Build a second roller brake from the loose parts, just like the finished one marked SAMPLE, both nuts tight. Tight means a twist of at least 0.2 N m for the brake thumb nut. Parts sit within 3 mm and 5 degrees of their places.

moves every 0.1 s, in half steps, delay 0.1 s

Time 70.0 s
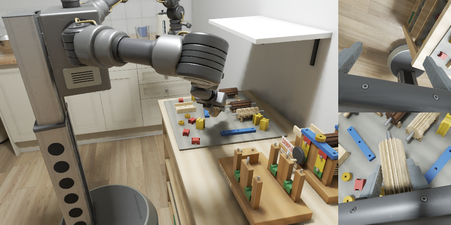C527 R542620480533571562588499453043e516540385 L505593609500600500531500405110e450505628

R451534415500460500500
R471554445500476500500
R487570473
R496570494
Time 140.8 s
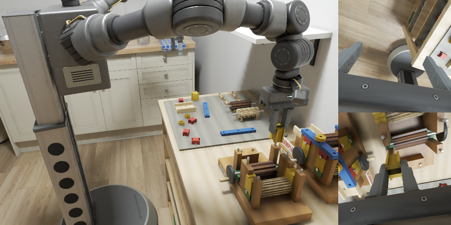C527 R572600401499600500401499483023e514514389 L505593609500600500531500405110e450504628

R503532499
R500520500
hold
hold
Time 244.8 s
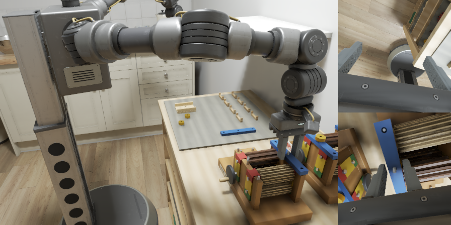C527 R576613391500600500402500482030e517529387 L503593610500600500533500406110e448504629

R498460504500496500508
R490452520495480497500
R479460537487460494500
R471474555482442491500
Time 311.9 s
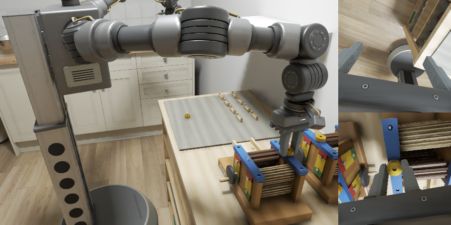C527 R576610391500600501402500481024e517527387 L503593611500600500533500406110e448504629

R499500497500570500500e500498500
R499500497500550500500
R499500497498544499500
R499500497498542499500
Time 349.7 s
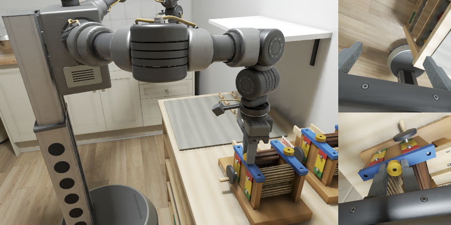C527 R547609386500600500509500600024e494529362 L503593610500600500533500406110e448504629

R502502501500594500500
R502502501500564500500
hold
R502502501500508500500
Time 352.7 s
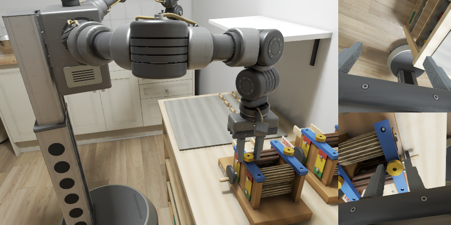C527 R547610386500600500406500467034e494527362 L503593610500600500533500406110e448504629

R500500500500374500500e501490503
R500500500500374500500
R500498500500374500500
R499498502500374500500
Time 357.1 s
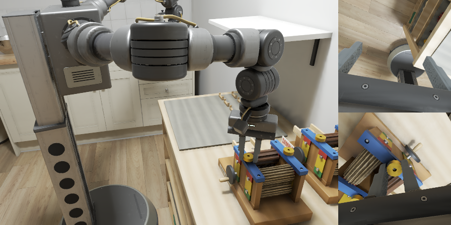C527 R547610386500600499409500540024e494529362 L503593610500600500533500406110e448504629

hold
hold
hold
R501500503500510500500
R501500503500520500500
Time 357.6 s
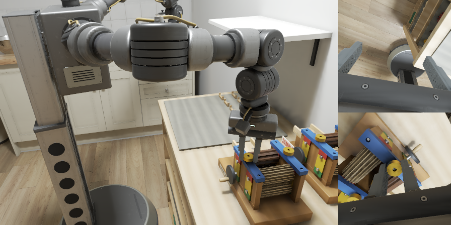C527 R547610386500600499405500533024e494529362 L503593610500600500533500406110e448504629

R501500503500520500500
hold
hold
hold
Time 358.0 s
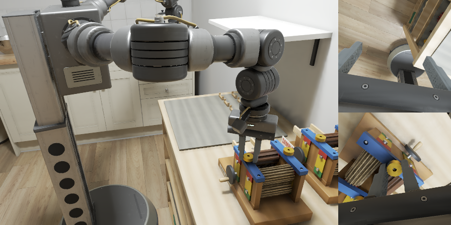C527 R547610386500600499409500542024e494529362 L503593610500600500533500406110e448504629

R500500500500514500500
R500500500500524500500
R500500500500532500500
R500500500500532500500
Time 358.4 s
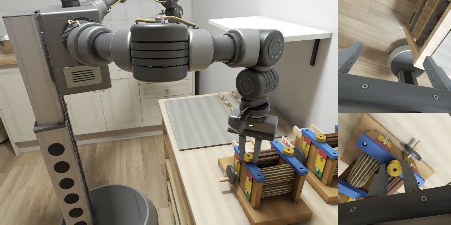C527 R547610386500600499413500550024e494529362 L503593610500600500533500406110e448504629

R500500500500534500500
R500500500500532500500
R500500500500520500500
R500500500500510500500
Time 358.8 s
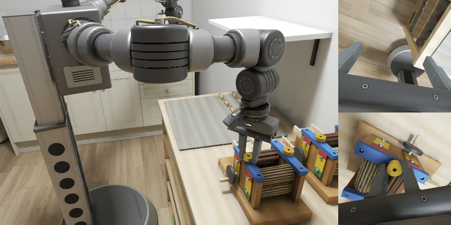C527 R547610386500600499424500566024e494530362 L503593610500600500533500406110e448504629

hold
hold
R500500500500510500500
R500500500500518500500
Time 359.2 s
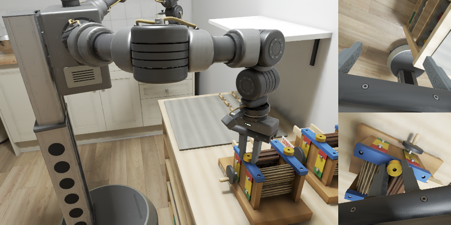C527 R547610386499600499427500568024e494530362 L503593610500600500533500406110e448504629

R500500500500524500500
R500500500500524500500
R500500500500518500500
hold
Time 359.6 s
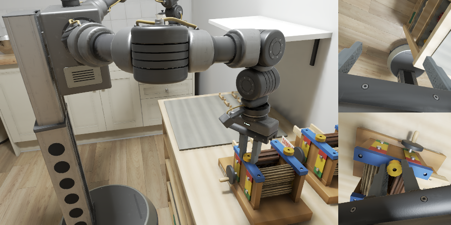C527 R547610386499600499436500577024e494530362 L503593610500600500533500406110e448504629

hold
hold
R500500500500502500514
hold
hold
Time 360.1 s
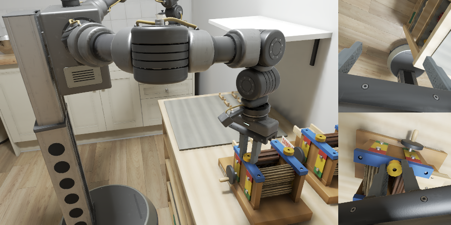C527 R547610386499600499439500579024e495530362 L503593610500600500533500406110e448504629

hold
hold
hold
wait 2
R499482502e497478501
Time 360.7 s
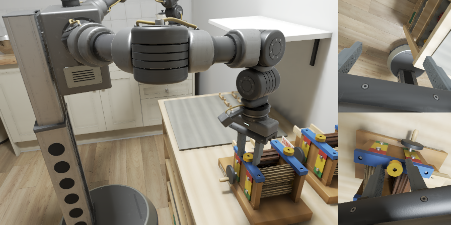C527 R547610386499600499439500580038e495530362 L503593610500600500533500406110e448504629

R498466508501500498522e498466504
R495450533e504456511
R488448561e508456515
R484446586e518452527
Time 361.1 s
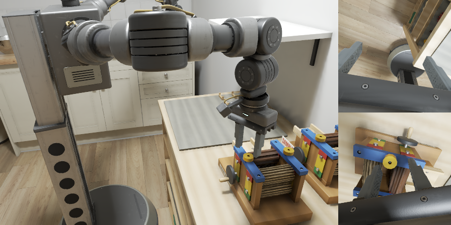C527 R547603390500600500439500580055e494525362 L503593610500600500533500406110e448504629

R483448597e525452535
R484452595e525456535
R485456584e522456536
R488466565e517458533
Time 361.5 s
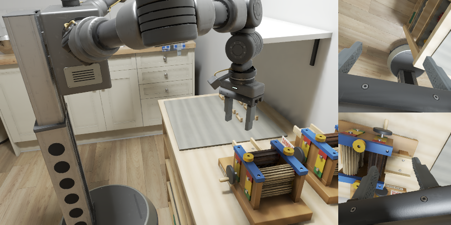C527 R544593408500600499439501580060e498515368 L503593611500600500533500406110e448504629

R492478543e509468522
R496488522
R498496508
hold
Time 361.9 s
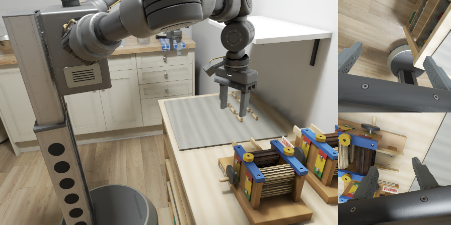C527 R542589415500600499440501580060e500509373 L503593611500600500533500406110e448504629

hold
hold
hold
hold
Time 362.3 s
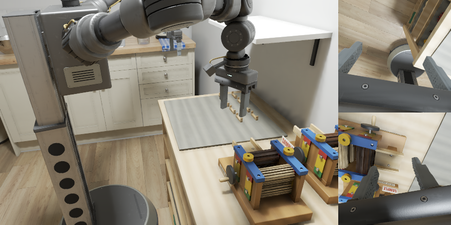C527 R542589415500600500439500580060e501509373 L503593610500600500533500406110e448504629

hold
hold
hold
hold
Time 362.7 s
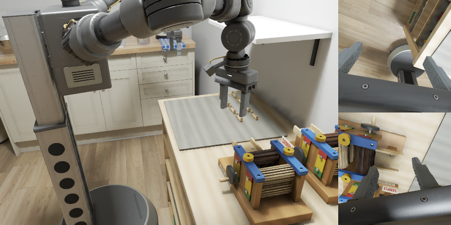C527 R542589415500600500439500580060e501509373 L503593610500600500533500406110e448504629

hold
hold
hold
hold
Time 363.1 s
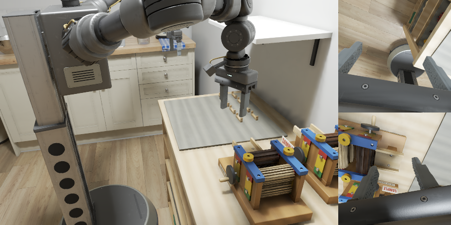C527 R542589415500600500439500580060e501509373 L503593610500600500533500406110e448504629

done
